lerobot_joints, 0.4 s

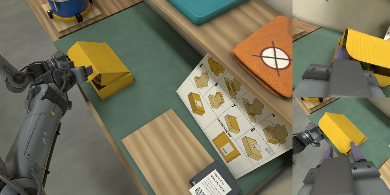R joints -5 64 -61 130 5 -28 19, 281 -125 999, 49 54 -68, 83 -53 17, 58. L joints -10 1 -63 59 72 18 36, 342 51 896, 100 5 -7, 6 -100 8, 2. Torso joints 621. Base. Camera 202 -655 1638, 28 41 -87, 82 -57 -1
{"right_j1.pos": -4.8, "right_j2.pos": 63.7, "right_j3.pos": -60.6, "right_j4.pos": 130.4, "right_j5.pos": 4.9, "right_j6.pos": -28.4, "right_j7.pos": 18.8, "right_grip.pos": 61, "left_j1.pos": -10.3, "left_j2.pos": 0.8, "left_j3.pos": -62.9, "left_j4.pos": 58.9, "left_j5.pos": 72.5, "left_j6.pos": 17.8, "left_j7.pos": 35.8, "left_grip.pos": 2, "t1.pos": 621.1, "forward.pos": 0.0, "left.pos": 0.0, "turn_left.pos": 0.0}

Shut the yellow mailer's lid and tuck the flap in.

{"right_j1.pos": 22.2, "right_j2.pos": 50.0, "right_j3.pos": -65.0, "right_j4.pos": 127.4, "right_j5.pos": -44.6, "right_j6.pos": -47.9, "right_j7.pos": 44.9, "right_grip.pos": 65, "left_j1.pos": -10.2, "left_j2.pos": 0.6, "left_j3.pos": -62.8, "left_j4.pos": 58.3, "left_j5.pos": 72.7, "left_j6.pos": 18.4, "left_j7.pos": 36.3, "left_grip.pos": 0, "t1.pos": 621.0, "forward.pos": 0.2, "left.pos": -0.2, "turn_left.pos": 0.0}
